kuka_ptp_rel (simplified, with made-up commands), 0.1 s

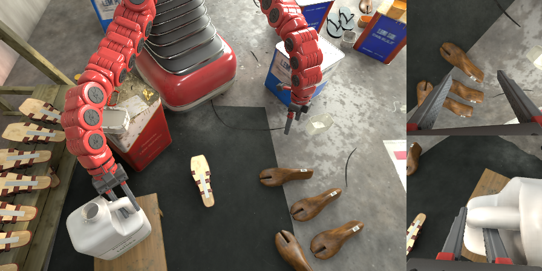R joints 27 20 14 9 -136 23 -54, 671 -578 396, 64 -3 -77, -1 -100 3, 24. L joints 20 20 -18 4 -19 -24 31, 699 86 278, 19 -3 -98, -27 96 -8, 80. Torso joints 225. Camera 912 -485 1102, -40 27 -88, 57 82 -1

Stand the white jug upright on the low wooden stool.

R: PTP_REL {A1 0.46, A2 0.08, A3 -0.30, A4 -0.05, A5 -0.35, A6 -0.01, A7 -0.12}
R: GRIP(0.0)
L: PTP_REL {A1 0.10, A2 -0.09, A3 -0.07, A4 0.17, A5 -0.15, A6 -0.16, A7 -0.15}
SET_torso({t1 -6.4})
